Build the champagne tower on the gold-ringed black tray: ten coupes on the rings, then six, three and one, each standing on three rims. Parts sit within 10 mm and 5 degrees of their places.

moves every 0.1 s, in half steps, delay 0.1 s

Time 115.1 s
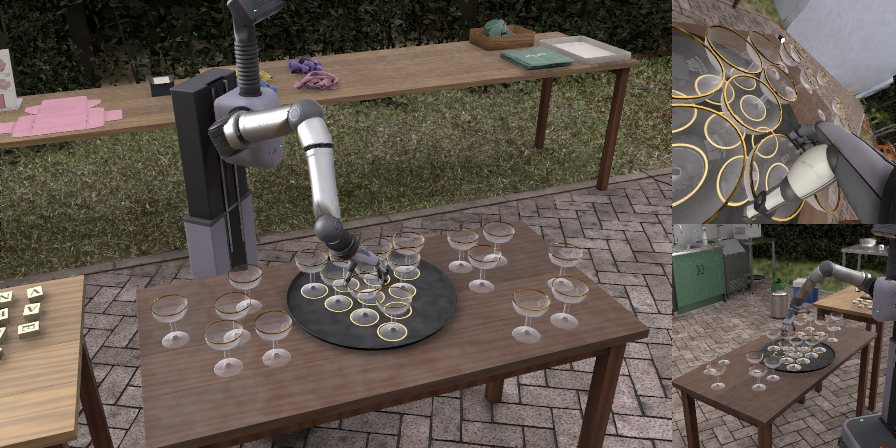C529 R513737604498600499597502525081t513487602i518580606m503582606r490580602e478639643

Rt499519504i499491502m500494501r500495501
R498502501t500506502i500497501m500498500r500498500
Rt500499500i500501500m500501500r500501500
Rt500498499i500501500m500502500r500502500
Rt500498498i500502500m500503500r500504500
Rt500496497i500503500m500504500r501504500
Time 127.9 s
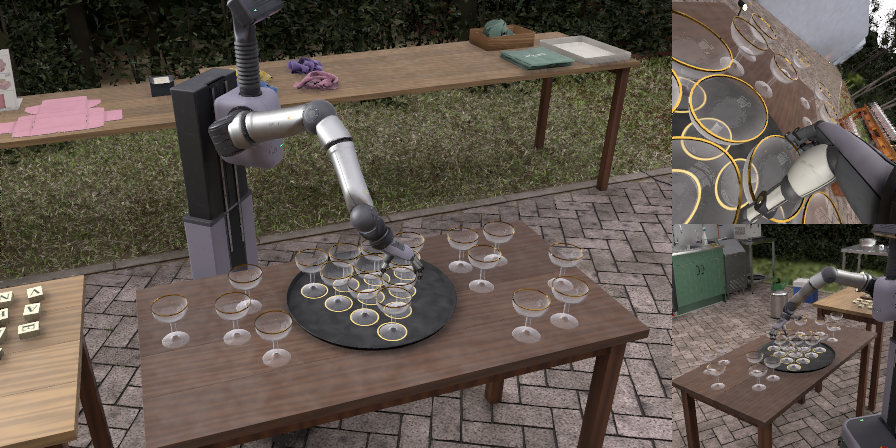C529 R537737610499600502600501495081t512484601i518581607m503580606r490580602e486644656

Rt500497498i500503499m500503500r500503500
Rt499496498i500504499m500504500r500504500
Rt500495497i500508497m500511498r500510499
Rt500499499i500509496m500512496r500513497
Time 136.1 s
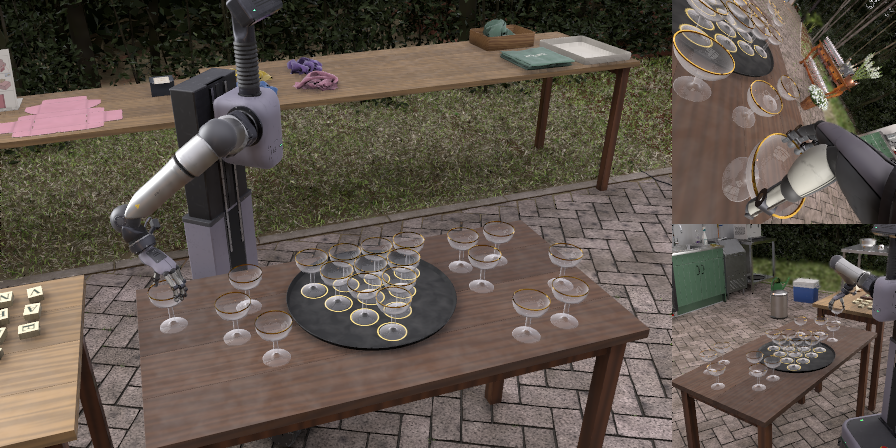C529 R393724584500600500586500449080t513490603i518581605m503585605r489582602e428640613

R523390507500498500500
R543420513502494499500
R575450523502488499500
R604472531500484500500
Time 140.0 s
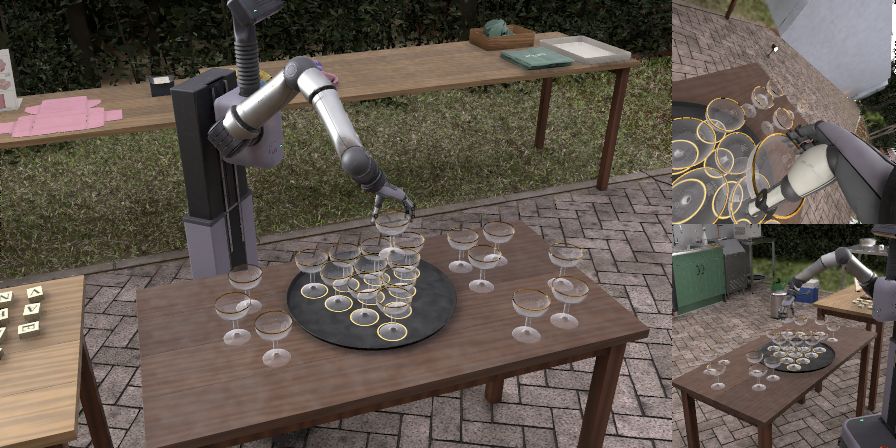C529 R531702623500600500597500525080t512490603i518581605m504585605r489582602e475618667

R498512504497500502500
R498526507494500502500
R498534507
R499534506
R500526503498500501500
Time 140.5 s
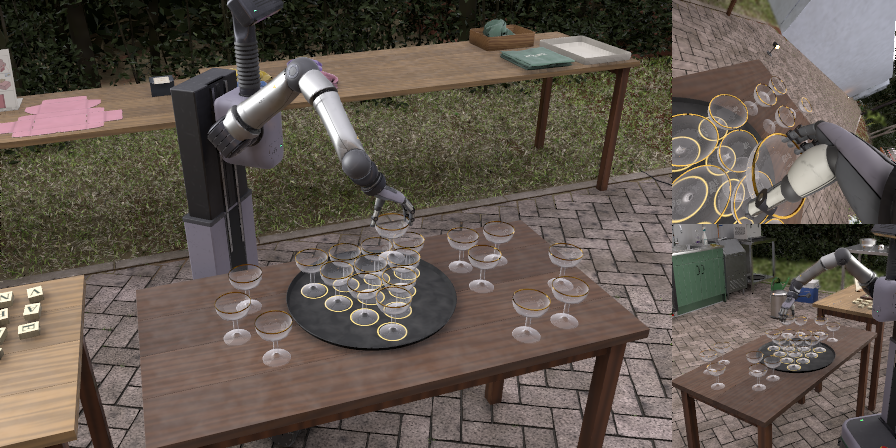C529 R531705624499600498597501525080t512490603i518581605m504585605r489582602e476620667

R500520503
R500512503
R498508504
hold
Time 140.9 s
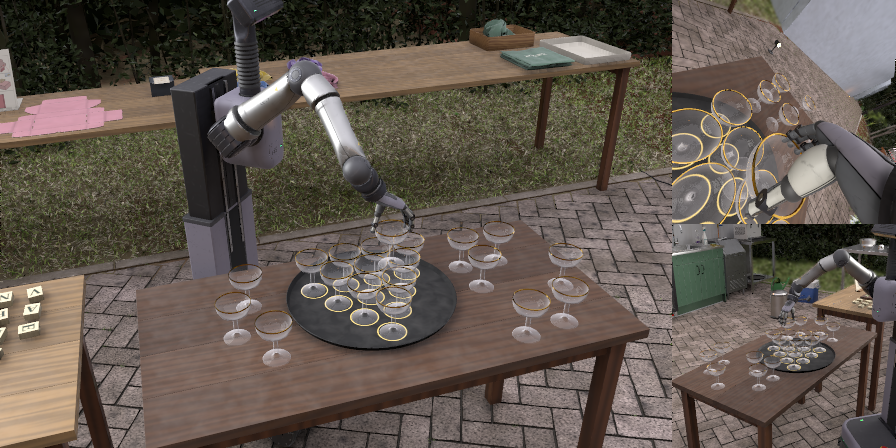C529 R531710624498600497597502525080t512490603i518581605m504585605r489582602e477621666

hold
hold
Rt500532503m500488500
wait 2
Rt500516503i500492501m500494500r501497500
Rt500501500i500500501m501500500r500500501
Rt500499500i500501500m500502500r500502500
Rt500498499i500502500m500503500r500503500
Rt500497499i500502500m500504500r500504500
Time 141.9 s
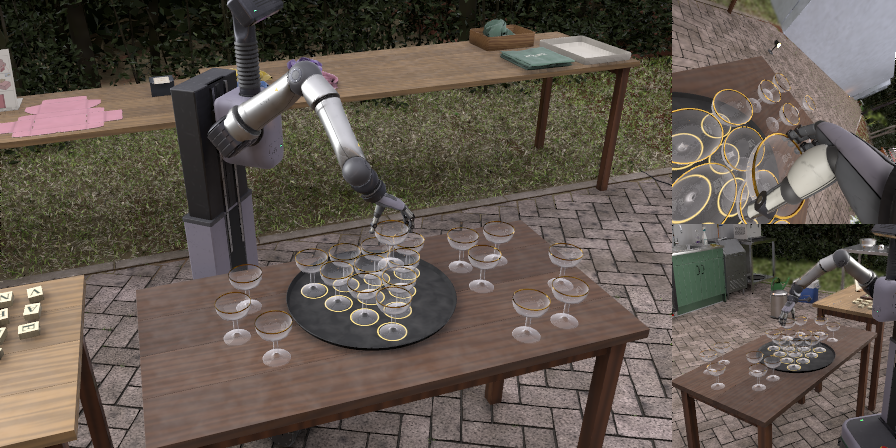C529 R531710624499600497597502525081t512487602i518584605m504587605r489584602e477621666

Rt500495498i500508498m500507498r500510498
Rt500490494i500517492m500512494r501512495
Rt499493495i500515492
Ri500508495r500508495
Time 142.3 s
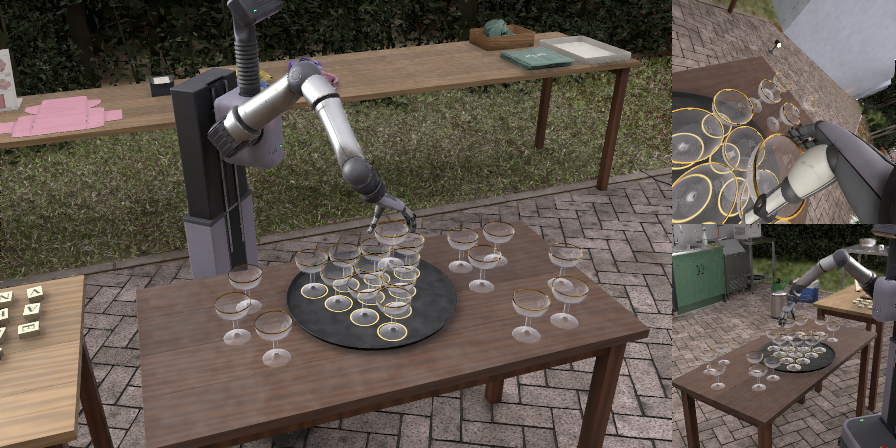C529 R531710624498600497597502525081t512478598i518598599m504597601r490595599e477622666

Rt500500499m500503498r500505497
hold
Rt501500500
R497482500
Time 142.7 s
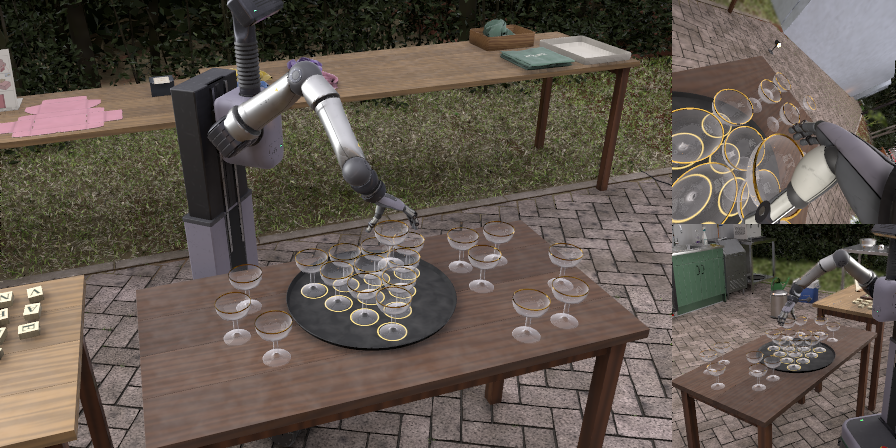C529 R531710624498600497597502525081t512479597i518600598m504600599r489600596e477622666

R492454496502500499500
R477440483
R450444465502498499500
R425462442502498499500
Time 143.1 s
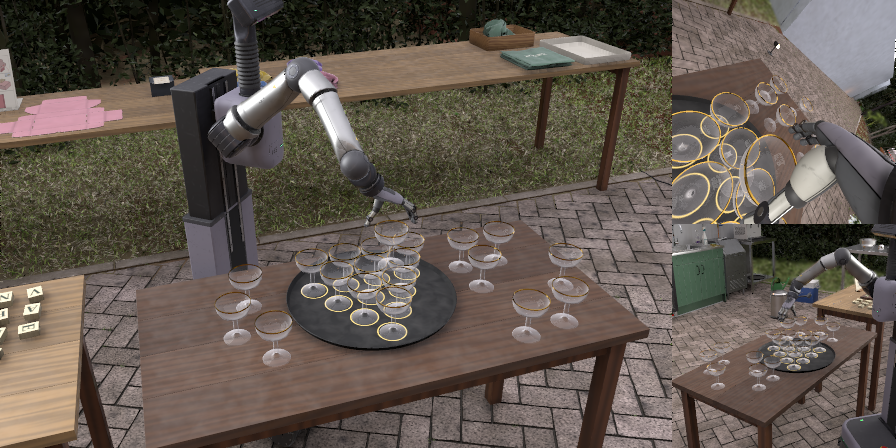C529 R528703621499600498597501525081t513479597i518600598m504600599r489600596e475618667

R406480426
R394494418504500499500
R390502416
R390512416e458500422
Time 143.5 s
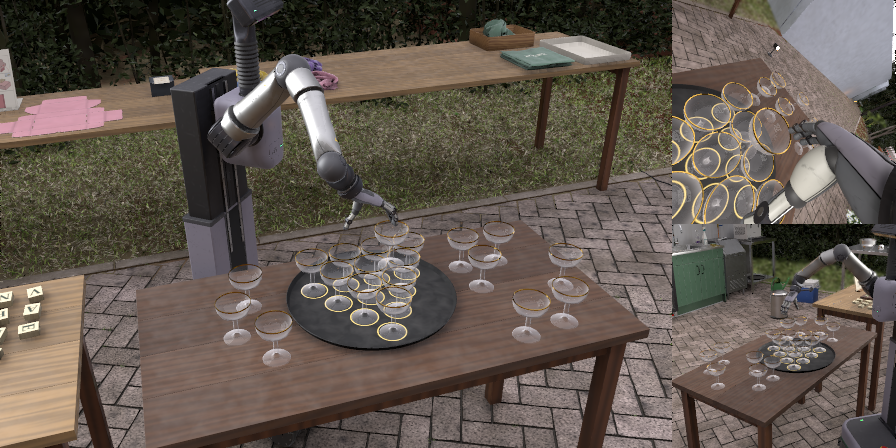C529 R512700609500600500597500526081t513479597i518600598m504600599r489600596e469615657

R394526418
R395540419500502500500
R396550421
R399554421
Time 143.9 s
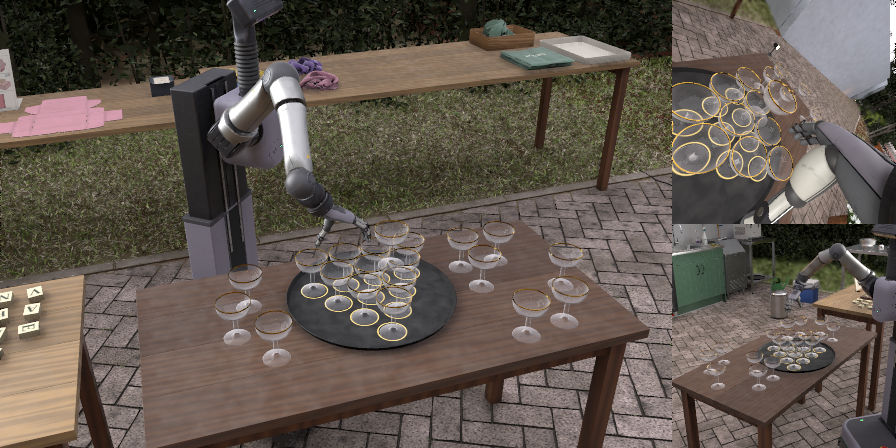C529 R495706595500600500597500525081t513479597i518600598m504600599r489600596e462618644

R398558422
R398558422
R398558422498502501500
R399558421e450560422
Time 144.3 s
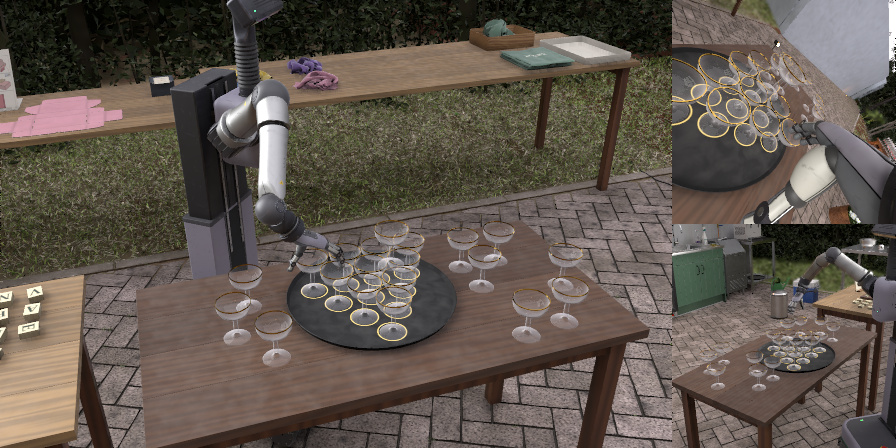C529 R479716582500600500597500525081t513479597i518600598m504600599r489600596e456626630

R400558423e444566424
R403554426e441570429
R410550433500500500500
R430538448
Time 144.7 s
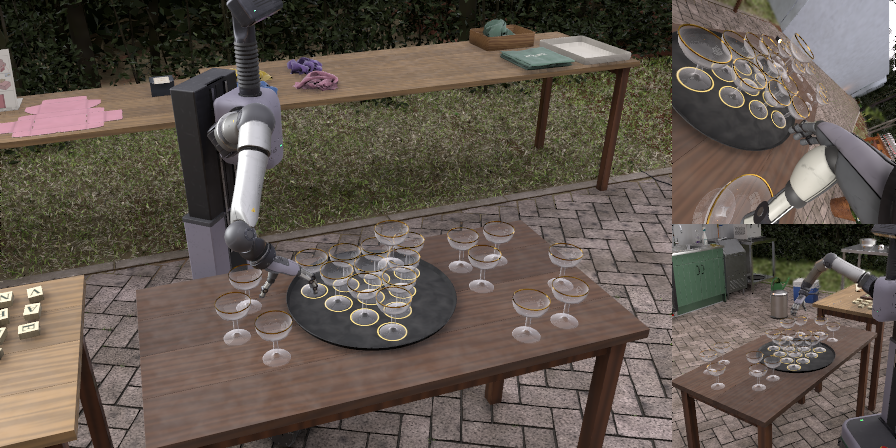C529 R465724570500600500597500524081t513479597i518600598m504600599r489600596e450634621

R457522470
hold
hold
hold
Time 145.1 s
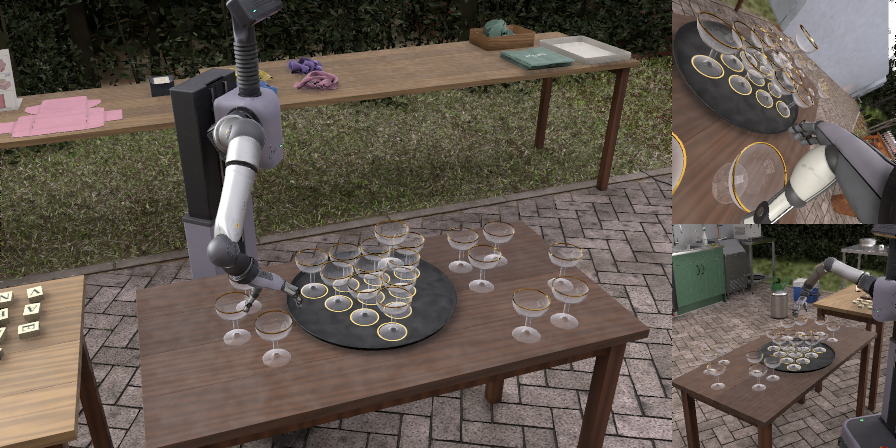C529 R457728565500600500597500524081t513479597i518600598m504600599r489600596e444641616

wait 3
R502500503
hold
hold
R501498502
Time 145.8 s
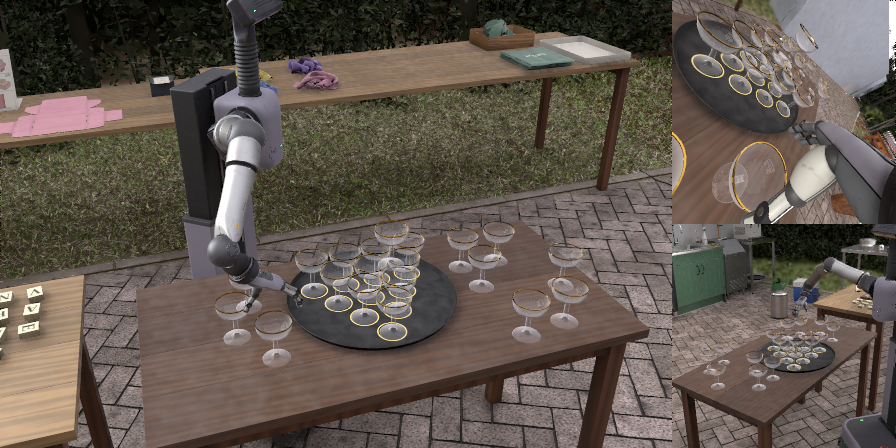C529 R458728565500600500597500524081t513479597i518600598m504600599r489600596e444641616

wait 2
R500510503
R500524503
R500538503
R501546502
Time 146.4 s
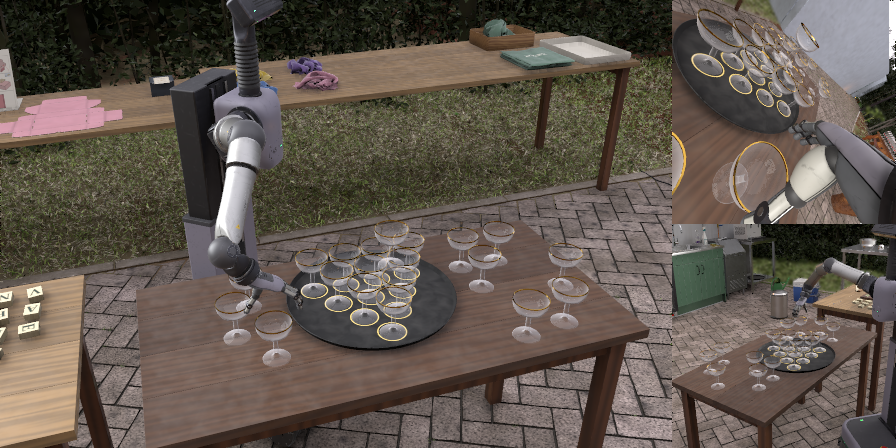C529 R458730565500600500597500524081t513479597i518600598m504600599r489600596e444642615

R501546502
R500538503
R500524503
hold
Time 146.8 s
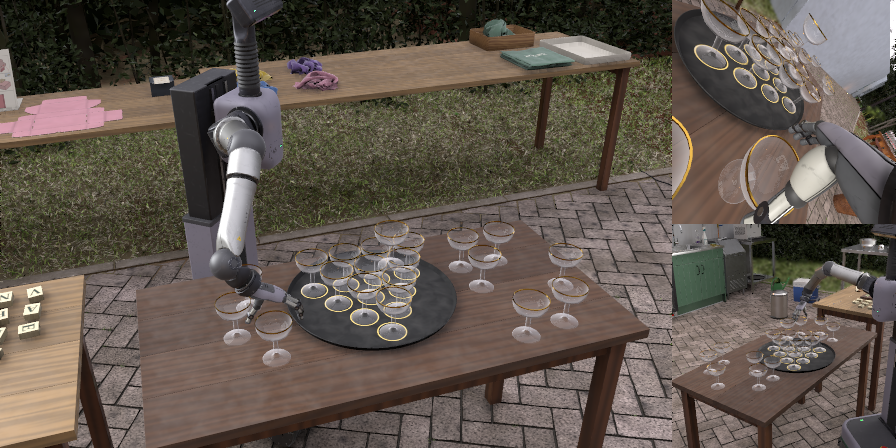C529 R458738565500600500597500524081t513479597i518600598m504600599r489600596e444648613

hold
hold
hold
Rt500508504i500490506m500492505r500493505
Rt500512506i500487507m500488506r500489506
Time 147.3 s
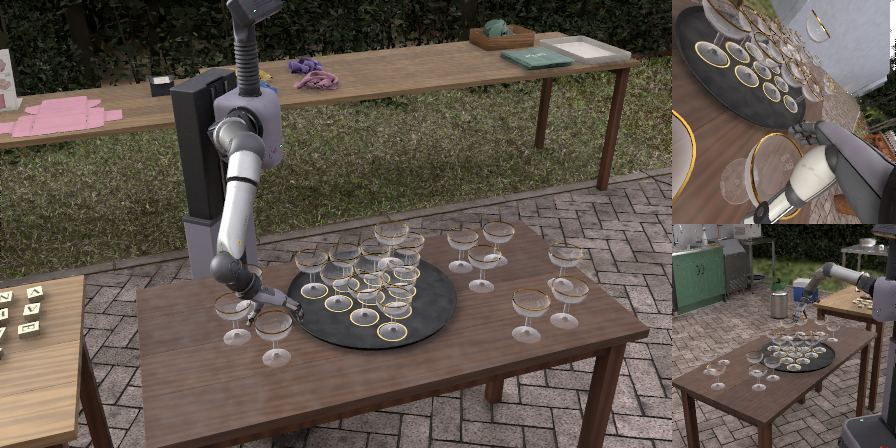C529 R458739565500600500597500524081t512479597i518600598m504600599r489600596e444649613

Ri500486507m500488506r500488506
Ri500486503m500488502r500488503
Rt500493496m500489501r500490501
Ri500503499m500488500r500488500
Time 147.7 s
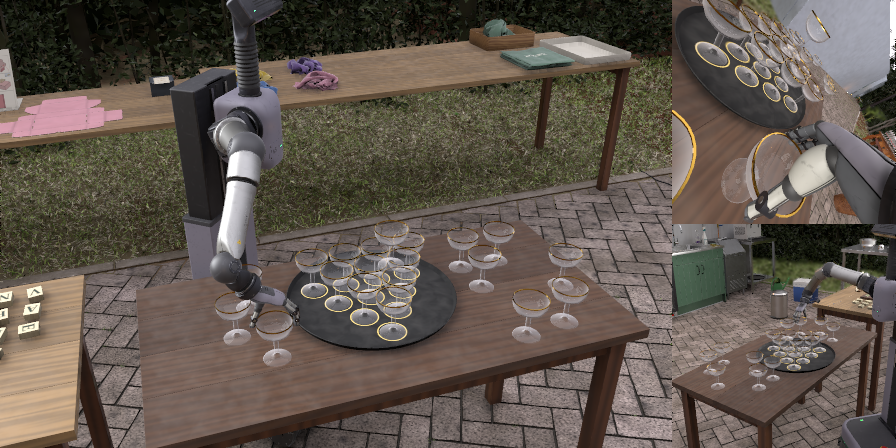C529 R458739565500600500597500524081t512487602i518585605m504586605r490586602e444649613

Rt500509503i500500501m500500501r500496500
Rt500522507i499493502m500499501
Rt501534507i499482503m500497500
Rt501531505i499483502m500490500r500494500
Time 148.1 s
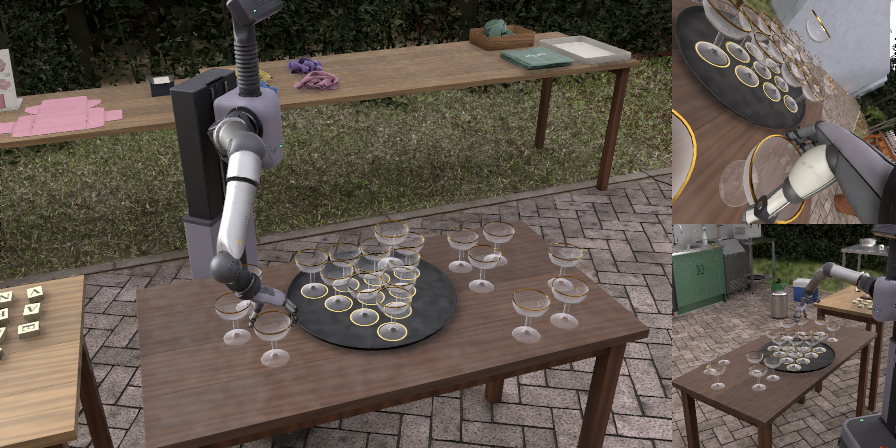C529 R457738565500600500597500524081t512487602i518583606m504583606r489581602e444648613

Rm500489499
Rm500488500r501492501
Rt500529504i499487501r501492501
Rm501490500
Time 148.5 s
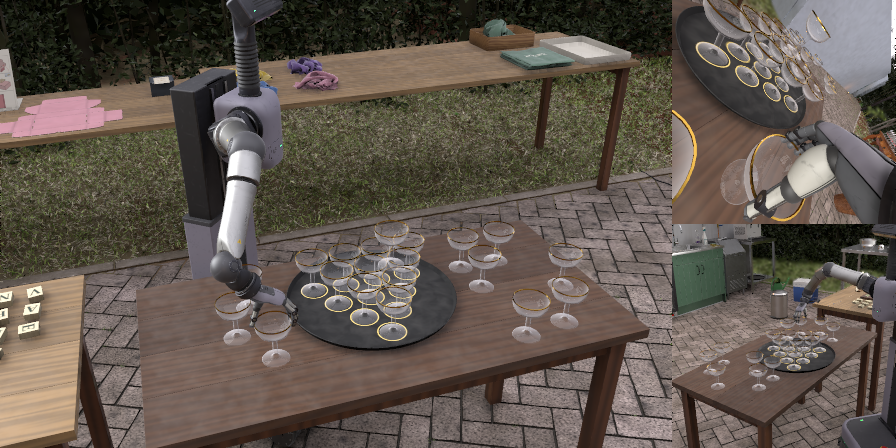C529 R458738565499600500597500524081t513487602i518580606m503582606r489580603e444648613

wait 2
R501476502
R501448502
R501410502t498529504r501494500
R501380504e502424526
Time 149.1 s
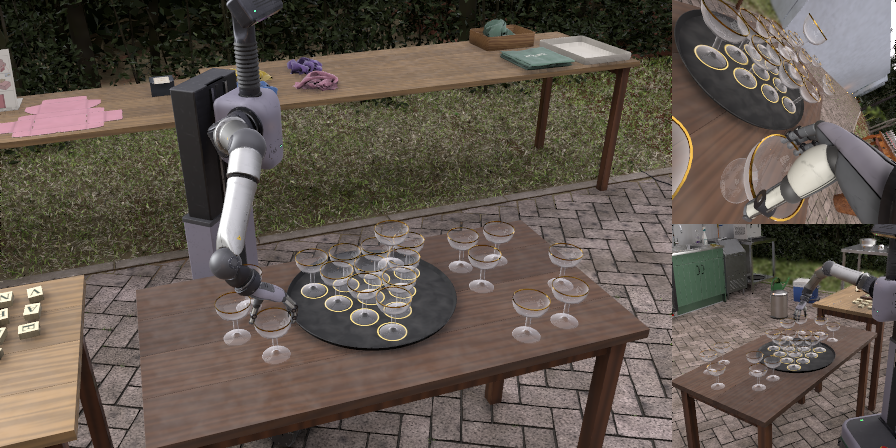C529 R458732565500600500597500524081t514488603i518580606m503582606r489580603e444644615

R501366504e502420532
R504366505e501424534
R516386511t497528504r501493500e510438535
R533412520e518450537
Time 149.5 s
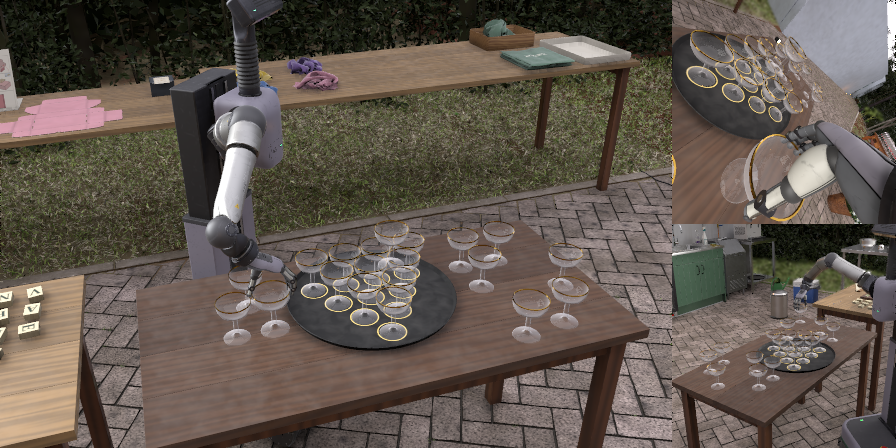C529 R459712565500600500597500524081t513488603i518580606m503582606r489580602e445631620

R562440535e533458543
R591462549500498500500e547464548
R611474559e556470553
R621480566e558474556
